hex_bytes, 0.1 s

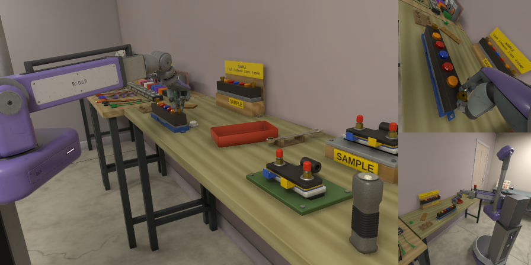R -110 295 1322, -1 100 -1, 46 1 89, 15, tips 15 33 121, 24 64 123, 7 62 123, -8 30 75, -17 31 66. Base. Camera 387, -2 29 96, 100 8 0

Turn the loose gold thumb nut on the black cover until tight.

8037FF8047FC804A98FEF8008008008008008008008008008008008007FF7F77F2800800800
